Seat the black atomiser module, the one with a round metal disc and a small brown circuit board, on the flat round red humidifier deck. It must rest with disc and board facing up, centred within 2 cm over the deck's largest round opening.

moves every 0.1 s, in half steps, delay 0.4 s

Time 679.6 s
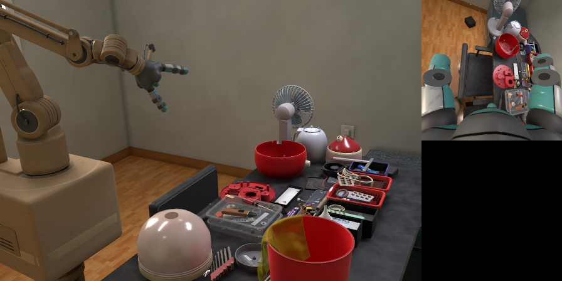C519 R459570595561563547559503420133t500420620i570540620m430540620e326499581

hold
R514512493497502504500t500504500i497498500m503498500
R523520488495506505500t500507500i494496500m506496500
R518514491t500510500i492495500m508495500
Rt500511499i491495499m509495499
Rt500511499i491495499m509495499
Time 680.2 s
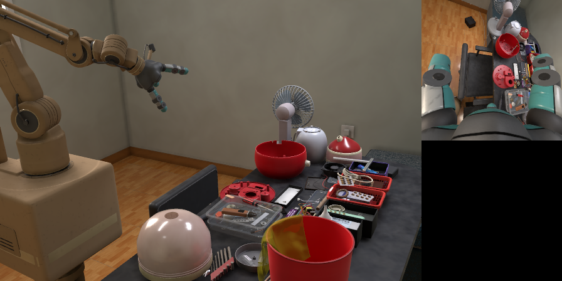C519 R459571594561564547559503419133t500421620i569540620m431540620e327498581

Rt500511499i491495499m509495499
Rt500511500i491495500m509495500
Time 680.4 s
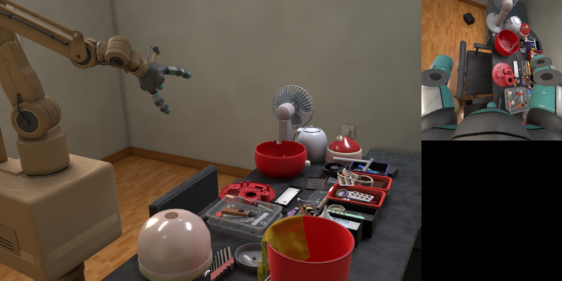C519 R462573593561566544557503418126t500427620i563537620m437537620e330497580

Rt500511500i490494500m510494500
Rt500511500i490494500m510494500
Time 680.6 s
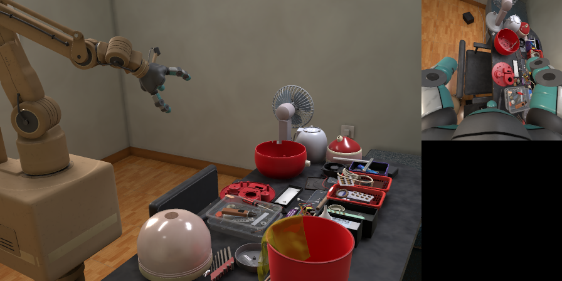C519 R462573593561566544557502418113t500434620i558533620m442533620e330497580

Rt500511500i490494500m510494500
Rt500512500i490494500m510494500
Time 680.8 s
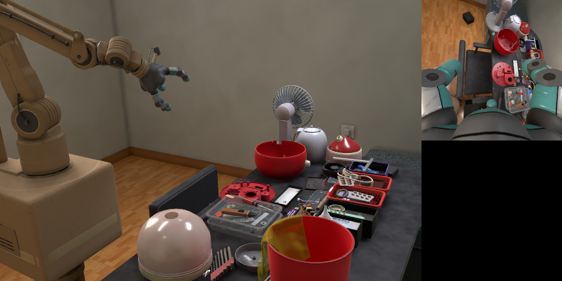C519 R462573593561566544557502418098t500442619i552530620m448530620e330497580

Rt500512500i490494500m510494500
Rt500512500i490494500m510494500
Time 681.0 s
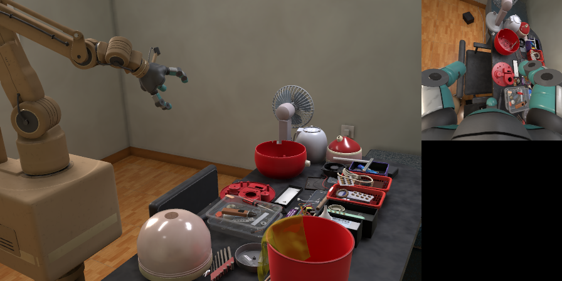C519 R462573593561566544557502418088t500447619i547527620m453527620e330497580

Rt500511500i489494500m511494500
Rt500502499i496498499m504498499
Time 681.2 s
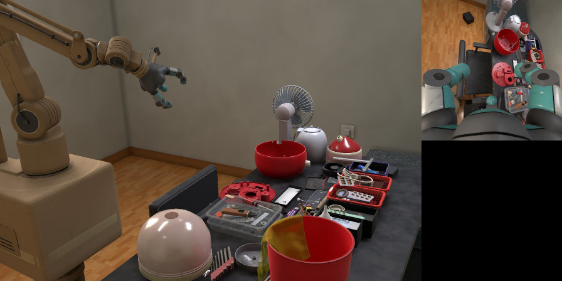C519 R462573593561566544557502418072t500455619i541524620m459524620e330497580

Rt500510496i487492494m513492494
Rt500502500i498499500m502499500
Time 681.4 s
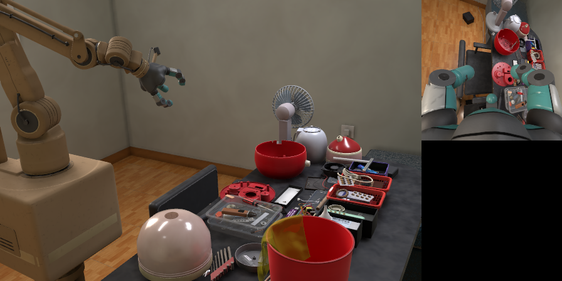C519 R462573593561566544557502418062t500461619i537521620m463521620e330497580

Rt500500501i499500500m501500500
Rt500506498i491495496m509495496
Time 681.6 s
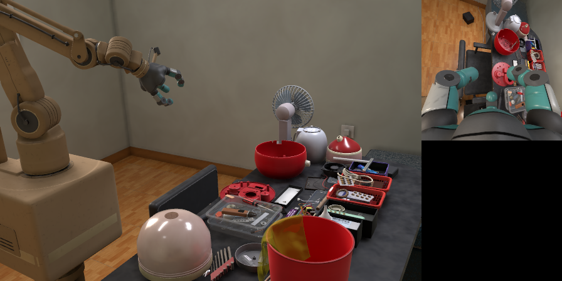C519 R462573593561566544557502418051t500465619i532518620m468518620e330497580

Rt500499501i501501501m499501501
R502500502t500501500i498499500m502499500
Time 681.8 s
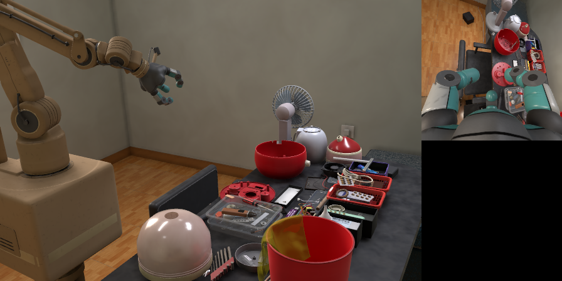C519 R462573593561566544557502418041t500469618i527515617m473515617e330497580

R505500507499498496500t500506498i493496497m507496497
R507500514496496489500t500498501i502501502m498501502
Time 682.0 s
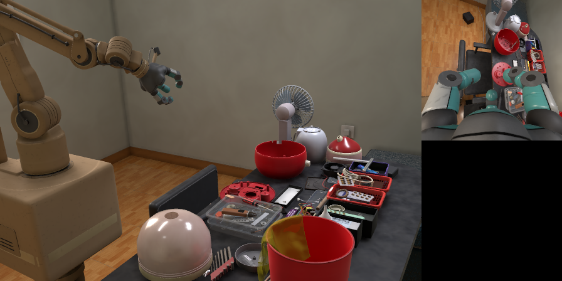C519 R462573593561566544557502418042t500469618i527516618m473516618e330497580

R508498524495494483500
R508496532494492476500
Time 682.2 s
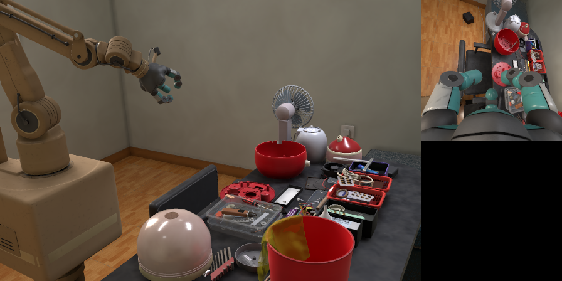C519 R462573594561566544557502418039t500470618i525515618m475515618e330497580

R509496538494492470500
R508494544490492466500
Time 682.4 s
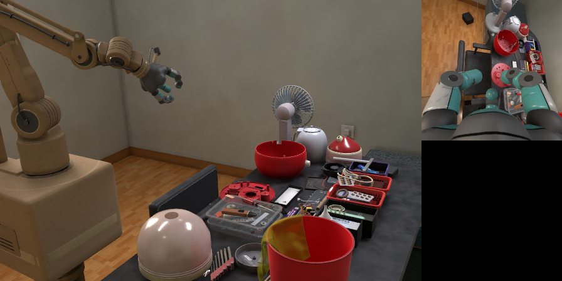C519 R463573596564563544559498419035t500471618i523514618m477514618e331497580

R504490550489490461500
R498486553490490455500
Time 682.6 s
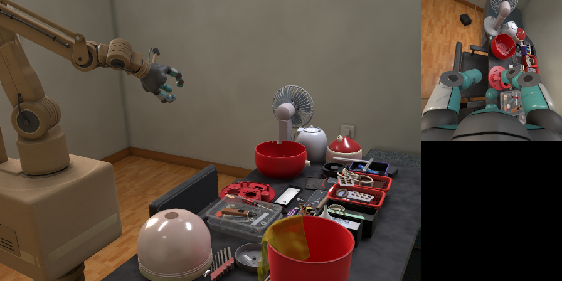C519 R464573598567559545560492421041t500468619i526515619m474515619e330497579

R490484553489494451500
R480480551488496449500
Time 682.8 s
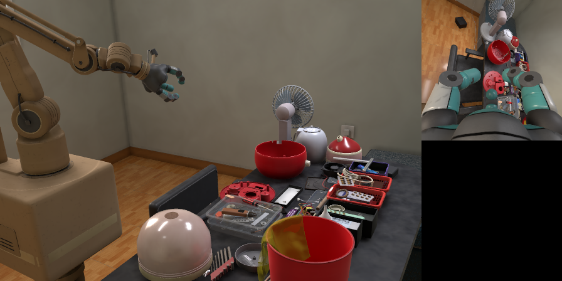C519 R465572603572552545561482423042t500468619i527516620m473516620e330497577

R468474547488498447500
R456472538488504447500
